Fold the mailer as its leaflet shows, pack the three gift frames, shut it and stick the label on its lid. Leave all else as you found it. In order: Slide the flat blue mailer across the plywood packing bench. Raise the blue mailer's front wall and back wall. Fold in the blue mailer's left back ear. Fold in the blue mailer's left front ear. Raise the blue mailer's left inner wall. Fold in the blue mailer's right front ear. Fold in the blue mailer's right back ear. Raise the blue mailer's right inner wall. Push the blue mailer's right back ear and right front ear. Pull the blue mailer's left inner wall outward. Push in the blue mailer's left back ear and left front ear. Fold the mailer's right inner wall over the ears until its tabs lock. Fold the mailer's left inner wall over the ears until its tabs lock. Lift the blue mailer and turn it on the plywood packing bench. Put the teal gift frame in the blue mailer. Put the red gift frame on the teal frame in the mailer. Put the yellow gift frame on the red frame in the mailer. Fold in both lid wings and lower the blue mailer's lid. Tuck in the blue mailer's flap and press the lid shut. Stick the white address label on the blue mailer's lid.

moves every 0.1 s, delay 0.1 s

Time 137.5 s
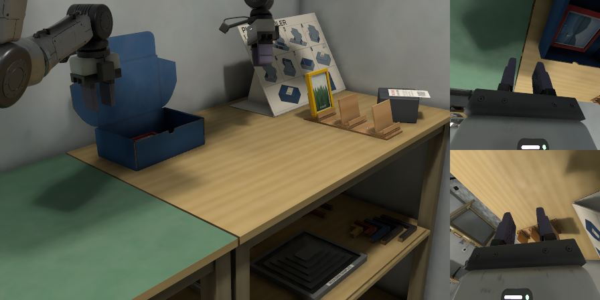C522 R529575599505594466473534590041e580472607 L431580523501600500567499574033e410541444

R547502531503483500500
R546505534503483500500
R545507536503483500500
R544508537504483500500
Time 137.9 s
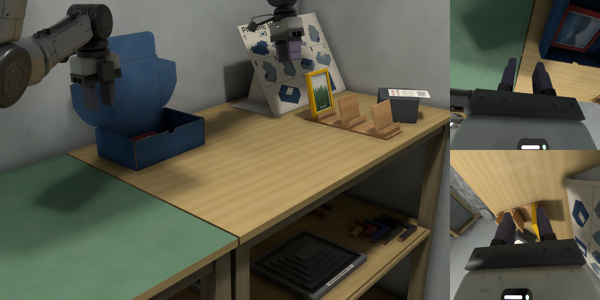C522 R549576612512595473451530582041e587466603 L431580523501600500567499574033e410541444

R543508536504483500500
R536506529503486500500
R525504521502490500500
R512502511501495500500
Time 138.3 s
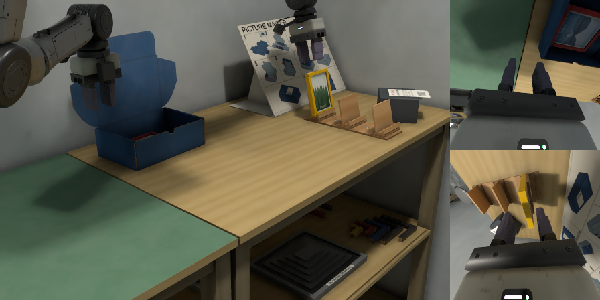C522 R566579625517596480434526570041e589466602 L431580523501600500567499574033e410541444

R504501504501498500500
hold
hold
hold
hold
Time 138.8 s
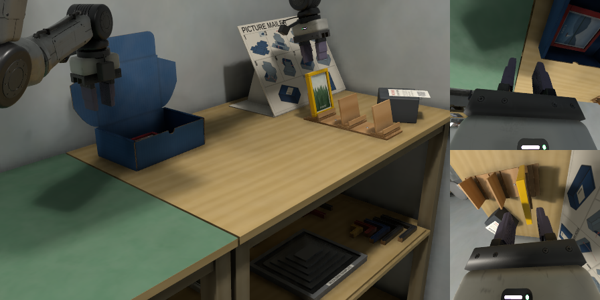C522 R568579627518597482432526568041e589466602 L431580523500600500567499574033e410541444

R501510498
R503520496e490510506
R504525494
R504524496501500500460
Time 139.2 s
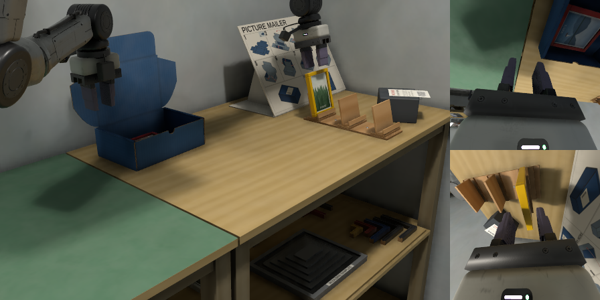C522 R569584626518597482432526569041e587468603 L431580523500600500567499574033e410541444

R504519496
R502513498
R501506499
hold
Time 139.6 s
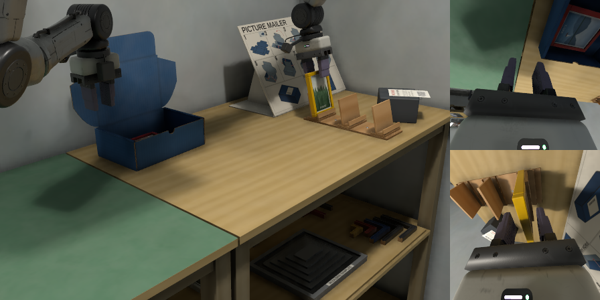C522 R570592625518597482432525569037e583473605 L431580523500600500567499574033e410541444

hold
hold
hold
hold
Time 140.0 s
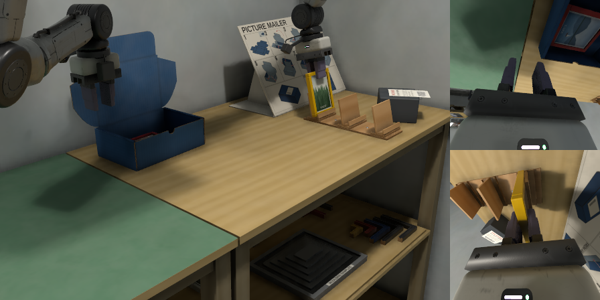C522 R570592625518597482432525569014e583473605 L431580523501600500567499574033e410541444

hold
R499493502
R498486503
R496477505
R493471503499501500500
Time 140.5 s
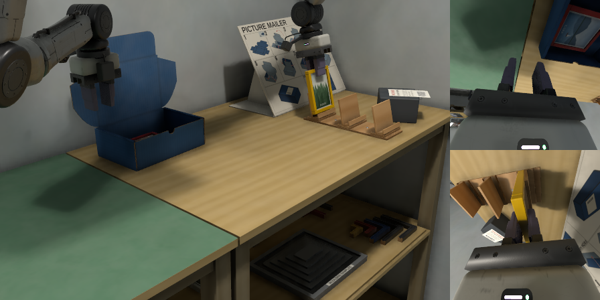C522 R570589625518597483432525569014e584471604 L431580523500600500567499574033e410541444

R486467495497508500500
R478469486494515500500
R471475481493518500500
R467481480493518500500
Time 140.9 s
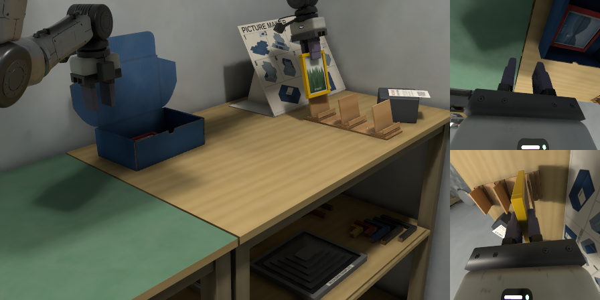C522 R562575623515596475442529576014e590463602 L431580523501600500567499574033e410541444

R463489480493518500500
R461495481493519500500
R458499481493519500500
R457501481493518500500
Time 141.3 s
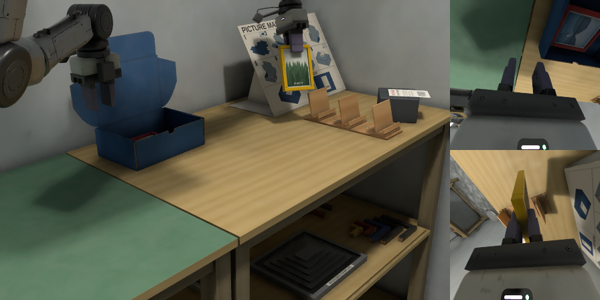C522 R549571615508593464462536585014e588465603 L431580523500600500567499574033e410541444

R456502481493518500500e482512511
R456501482493518500500
R457501483493519500500
R458501483493519500500
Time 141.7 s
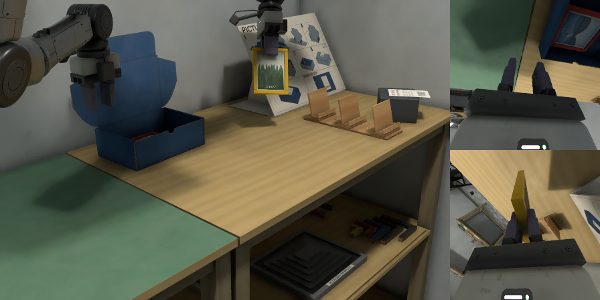C522 R530571608497589454485545588014e581469607 L431580523500600500567499574033e410541444

R457501482493518500500
R456501482493518500500
R456501482493518500500
R457501483493519500500e482513506
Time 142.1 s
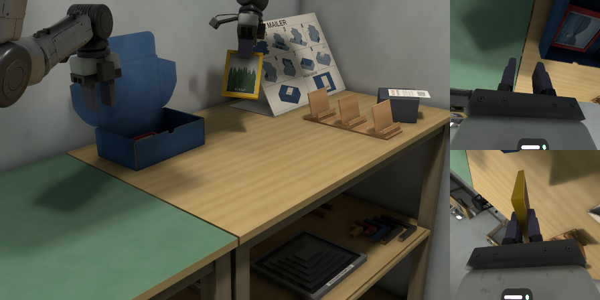C522 R509572600482583448512555583014e573476610 L431580523500600500567500574033e410541444

R457501483493519500500e481512506
R457502483493518500500e482512505
R458503481493518500500e481514504
R459504479494518500500e480515503
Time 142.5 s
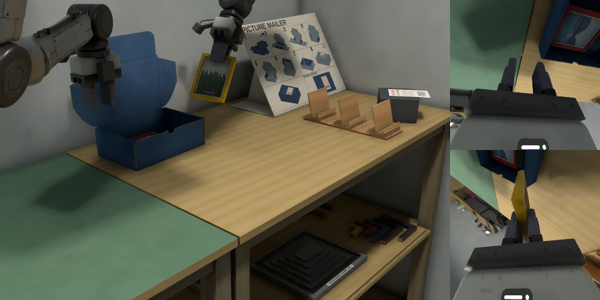C522 R493573593469579446531562572014e567481612 L431580523500600500567499574033e410541444

R460506476494516500500e478515503
R460508473495513501500
R460510469497509500500
R463510467498505500500
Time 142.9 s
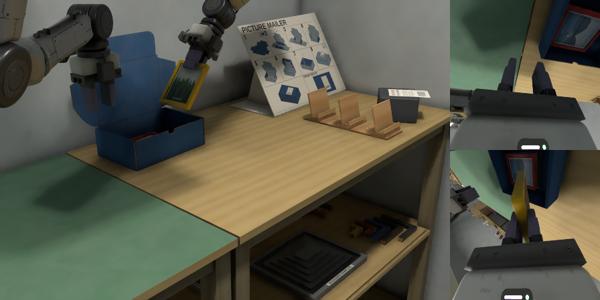C522 R476575584457574449546567558014e557488614 L431580523500600500567499574033e410541444

R469508471
R478506478500501500500e472508502
R489503488500501500500e483502502
hold
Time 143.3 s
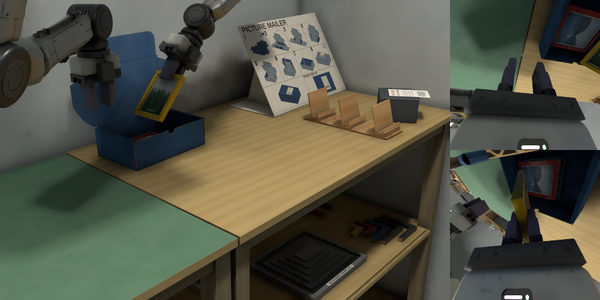C522 R462579572455573449549568555014e543493615 L431580523500600500567500574033e410541444

R501500500
hold
R498502499
R490510490
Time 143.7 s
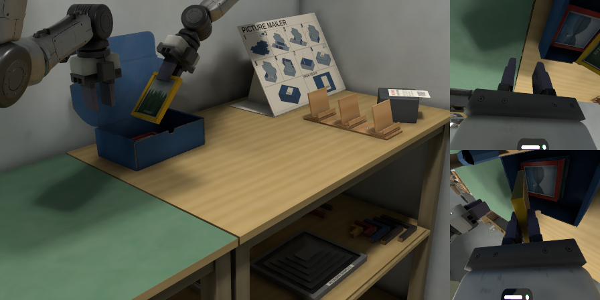C522 R461580571454573450549568554014e542494615 L431580523500600500567499574033e410541444

R481519480
R477524475
R478524478
R486520486
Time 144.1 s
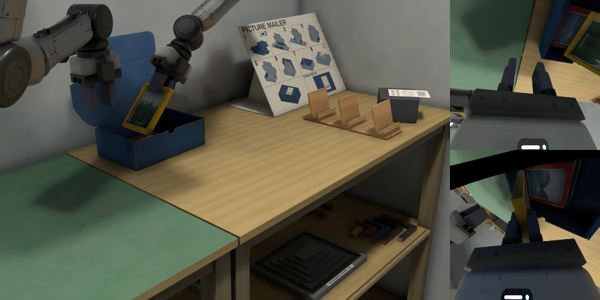C522 R455586564454573449549568554014e533500613 L431580523500600500567500574033e410541444

R494513494
R498508499e495505497
R499505500500500500540e496502499
R499501499500500500540
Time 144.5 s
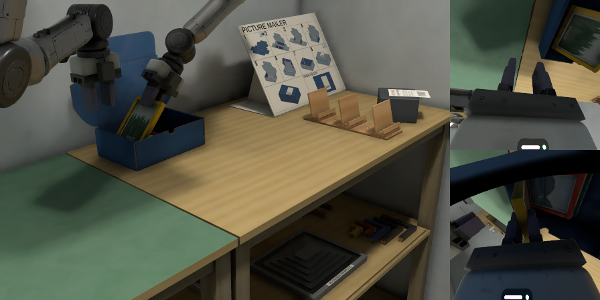C522 R451593560454573450549568554014e527505610 L431580523501600500567499574033e410541444

R500499499500500500540
R500499500500500500540
R501502501500500500540
R503506503500500500540
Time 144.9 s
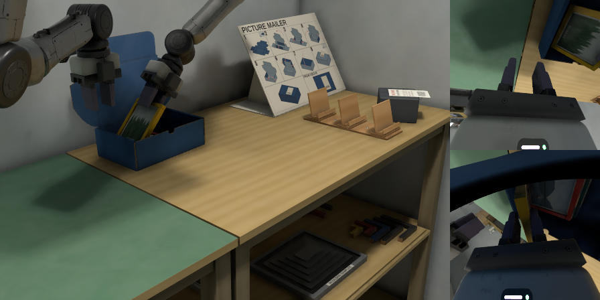C522 R451593560454573450549568554026e527505610 L431580523501600500567499574033e410541444

R505509505500500500540
R505511506500500500540
R505513506500500500540
R504513505500500500532
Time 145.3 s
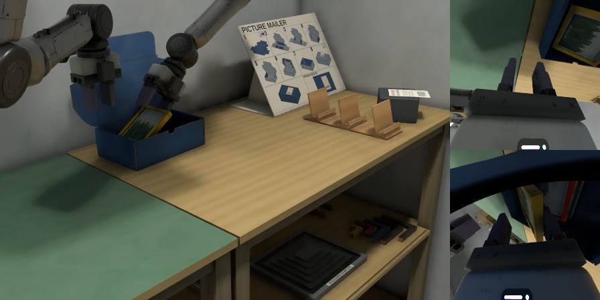C522 R452597562454573450549568554062e529507608 L431580523501600500567499574033e410541444

R503512503
R501511501
R499509499
R499507499
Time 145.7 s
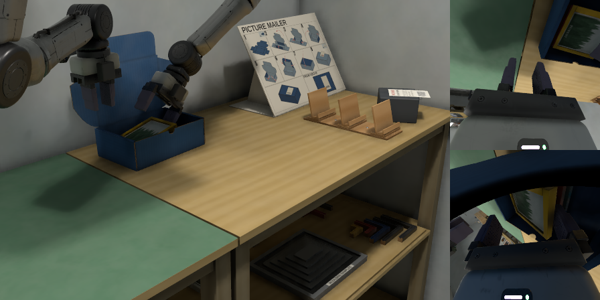C522 R453602563454573450549568554094e531512605 L431580523500600500567499574033e410541444

R500506500
R501505501503500497500
R502504502506500495500e478485511
R501503504508500494500e469479514
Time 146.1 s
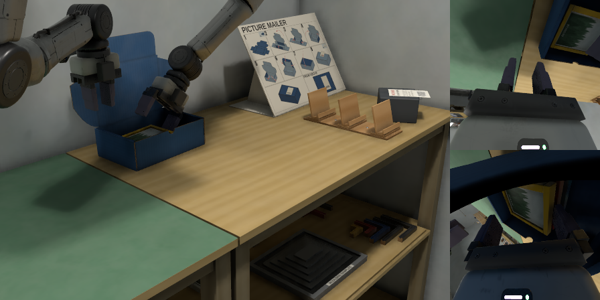C522 R454605563456576451551565556094e527511605 L431580523501600500567499574033e410541444

R502503503508500492500e473483510
R503503501508500492500
R502503502507500493500
hold
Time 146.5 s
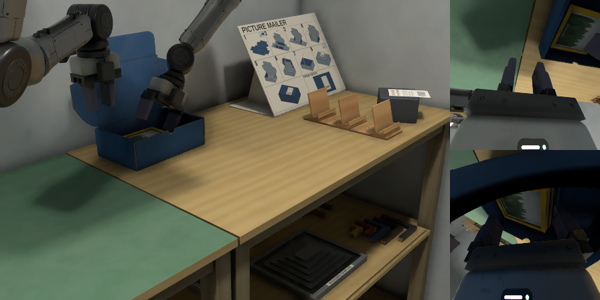C522 R455606564465585461557553563094e519506608 L431580523500600500567499574033e410541444

R500501502502500499500
hold
hold
R501490500501497501460 L503496497501504500508
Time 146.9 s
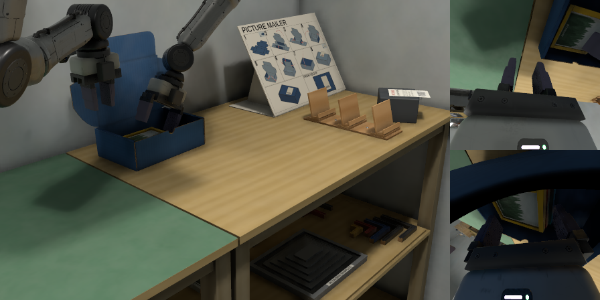C522 R455607564466587463558550565094e519507608 L431580523501600500567499574033e410541444

R502478502503492501460 L507491494501508500500
R508467509505487502460 L512485490502514500500
R515462515506484503500e509464522 L514480488503517501500
R523462519506482503460e514459523 L516479486503519501500
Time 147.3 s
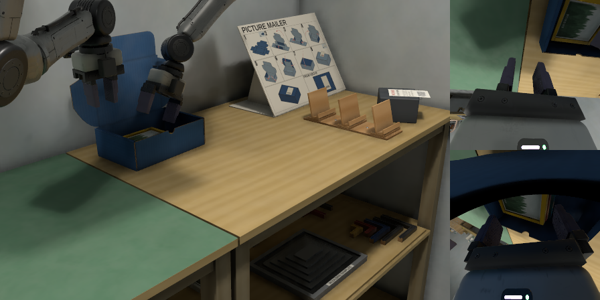C522 R456598566469588463550548572090e522501612 L434577521501600502575498566039e409540442

R528465520506481503460e520462519 L516479487502519500500
R534469520507481503468e533470513 L514480488502519500500
R539474518507482503500e544477507 L510483492503519500500
R543477515506482503500e548480502 L503487498503520500500
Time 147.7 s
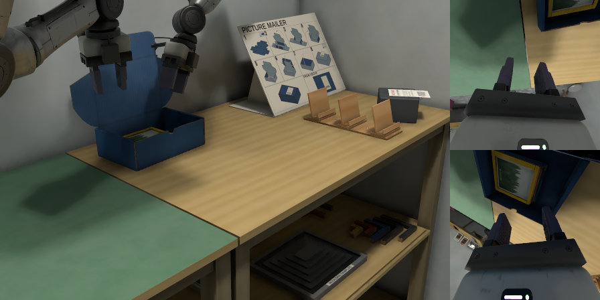C522 R467583574474590465526542587054e531486619 L440568515501600506590496543041e405538440

R544478514506482503500e547478500 L496492506502520500500
R545479514507482503500e548479496 L488497514502519500500
R545480513507481503500e548481492 L483500518503518500500
R541481512507481503500e547482489 L479501520503519500500
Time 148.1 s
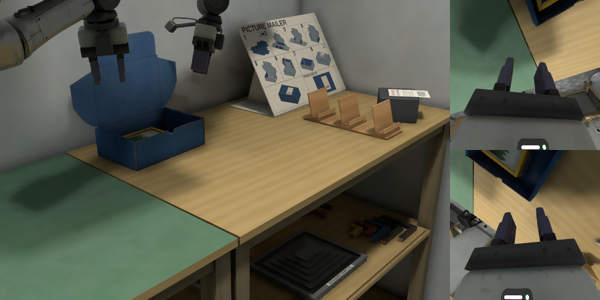C522 R486574580479592468501533594040e552477619 L439564517503600510599496515041e398535443

R531483514507482503500e538485489 L479503522503519500500
R514487515507482503500 L478503522503519500500
R497491515507481503500 L478502521503519500500
R475496515507481503500 L477502522503519501500
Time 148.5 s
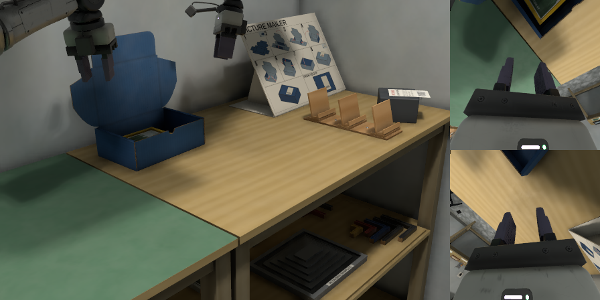C522 R499567586483595472474523594040e567470615 L431565526506599513599495487041e389530449

R461499516507482503500 L479502522503519501500
R453501518507482503500 L479501522503519500500
R452502519507482503500 L479501522503519500500
R453501521506482503500e454501510 L479500522503519500500
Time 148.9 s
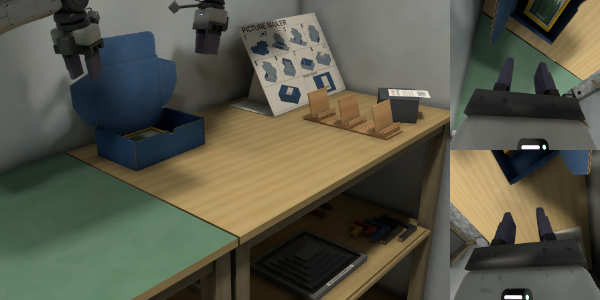C522 R486566593486596478448512585040e555471620 L422566535510598514592497460041e382525455

R456500523506483503500e457497508 L481500522503519500500
R464500521506486503500 L484500518503516500500
R475500516505490502500 L489500513502511501500
R488500508502494501500 L495500506
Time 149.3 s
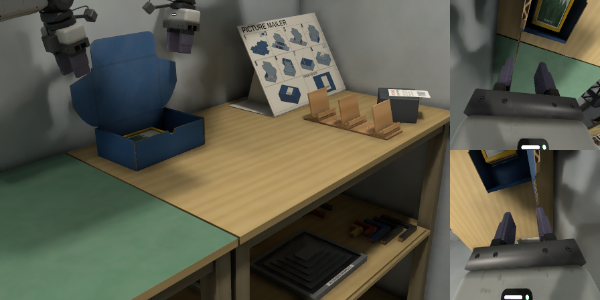C522 R466566603486598484428501569040e535471623 L413566545514598516577500436041e377520462

R496500504 L499499503500502500500
L500500500
hold
R500501499 L500502500
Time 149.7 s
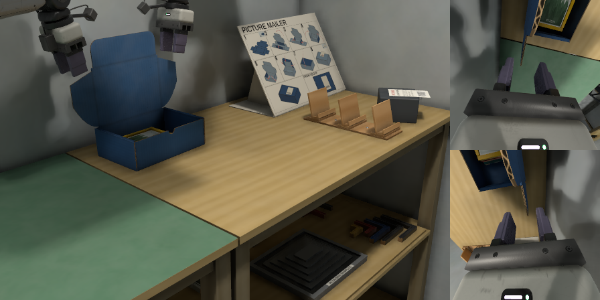C522 R464566604486598484425501566040e534471623 L412566546514598515574500433041e377519463

R498509498 L500510501
R497518498 L502518503499500499500
R497523497500500499500 L503522504
R497521497500500499492 L503520504500500500492
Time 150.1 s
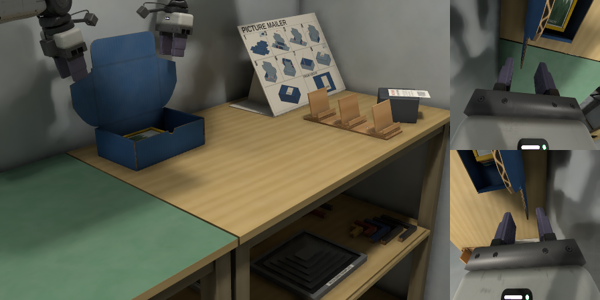C522 R463570604486598484425500566040e533474623 L413570547514598515574499433041e378521463

R498515497 L502515502
R499509498 L501509501
L501504501
hold
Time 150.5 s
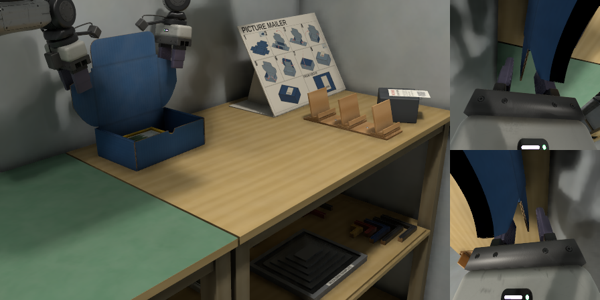C522 R463577603487598484425501566040e529478622 L413576548514598515574499433039e381523464

R500500500500500500492 L500500500500500500492
hold
R500500500500500500492 L500500500500500500492
hold
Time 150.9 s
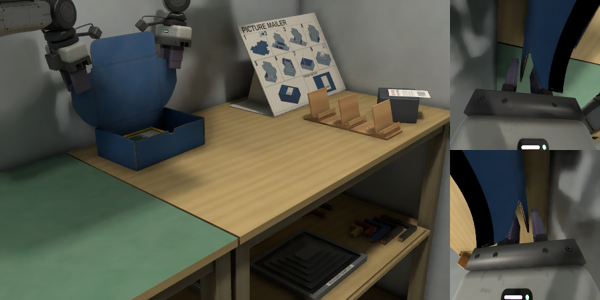C522 R463577603487598484425501566020e529478622 L414577548514598515574499433020e381523464

R500500500500500500493 L500500500500499500493
hold
R500500500500500500497 L500500500500500500497
hold
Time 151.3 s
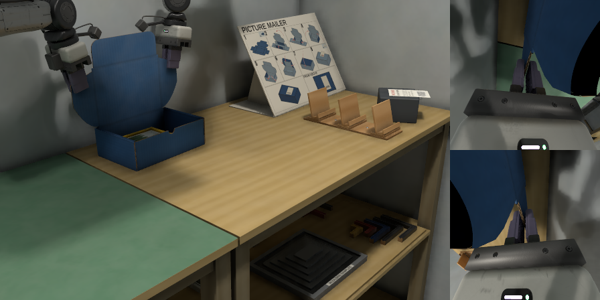C522 R463577603487598484425501566008e529478622 L414577548514598515575499434008e381523464

R500500500500500500497 L500500499500500500497
R500500500500501500500
R501500499500504500500 L502500499500497500500
R503500498500508501500 L503500498500493500500
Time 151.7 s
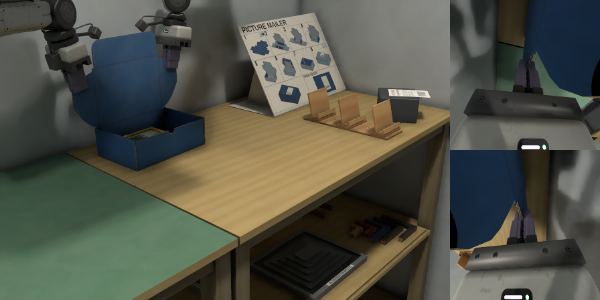C522 R462577603487598484425501567003e529478622 L414577548514598515575499434003e381523464

R505500496500513501500 L505500496501487500500
R506500495500516501500 L506500496501484501500
R505500494500518501500e510502499 L507500496501482501500
R505500493500518502500 L507500496501482501500
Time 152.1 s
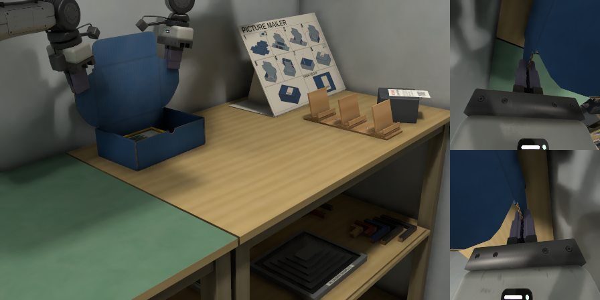C522 R464577601484598488438499578002e533479621 L415577546510598518585501447002e383525461

R505500493501518502500 L508500496501481501500
R505501493500519502500 L508501496502481500500
R504501492500519502500 L508501497502482501500
R504501492501518502500 L508501497502482501500
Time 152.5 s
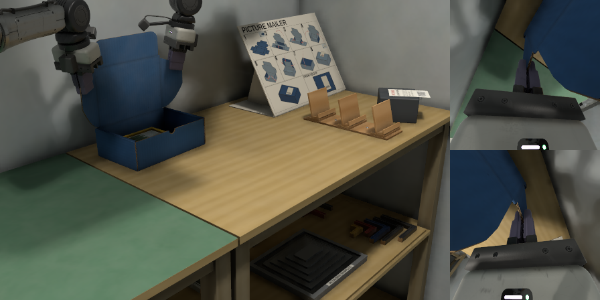C522 R466577598478597495463497593002e539483620 L419577545503597522597503475002e390530458

R504501492501518503500 L509501498503482501500
R504501491501518503500 L509501498503482501500e514509496
R503502491501518504500 L509501498503482501500
R502502491501518504500 L509502498504482502500
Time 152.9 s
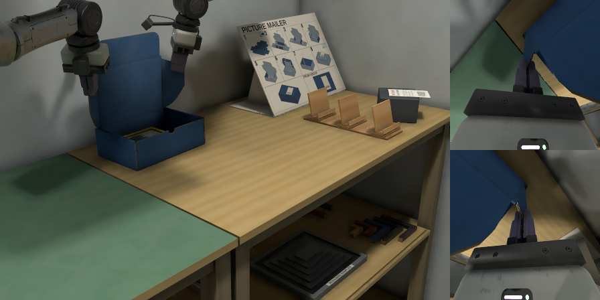C522 R468577595474597502486494599002e543487618 L422577544495597525600505498002e394533456

R503502491501518504500 L509502498504482502500
R503503491501518505500 L510502499504483502500
R503503491501517505500e507512492 L510503499505483502500
R502503491501517506500e506512492 L510503499505483501500
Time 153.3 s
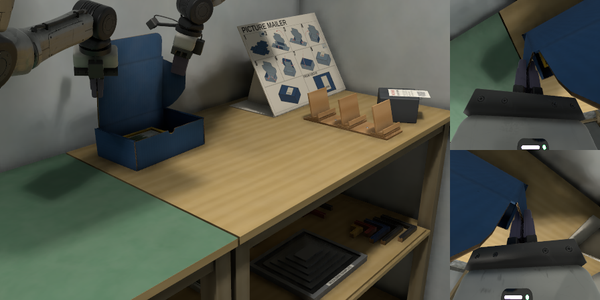C522 R469578591469594513516492598002e548494613 L426578543484594529596508527002e405539453

R502503491500517506500 L509503500505483501500
R501503490500517506500 L509503500506483502500
R501504490501517507500 L509504500506483502500
R501504490501517507500 L509504500507484502500
